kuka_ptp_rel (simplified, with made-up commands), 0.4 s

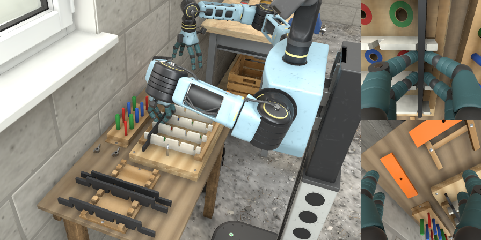R joints 92 66 -85 97 -88 96 62, 483 -341 140, 0 0 -100, -87 50 0, 112, tips 19 -66 131, 19 66 131, -19 66 131, -19 -66 131. L joints 102 2 -116 78 -73 68 71, 467 -39 37, 0 0 -100, 100 1 0, 2, tips 18 9 130, 19 -9 130, -19 -9 130, -19 9 131. Torso joints 667. Base. Camera 38 969 836, 27 -76 -59, -93 -36 4

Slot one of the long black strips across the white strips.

L: PTP_REL {A1 -0.10, A2 0.08, A3 -0.14, A4 0.32, A5 -0.18, A6 -0.24, A7 0.25}
L: GRIP(9.1)
L: SET_thumb({thumb_x 0.0, thumb_y 12.3, thumb_z 4.1})
L: SET_index({index_x 0.0, index_y -18.5, index_z 7.2})
L: SET_middle({middle_x 0.0, middle_y -18.5, middle_z 7.2})
L: SET_ring({ring_x 0.0, ring_y 18.3, ring_z 7.1})
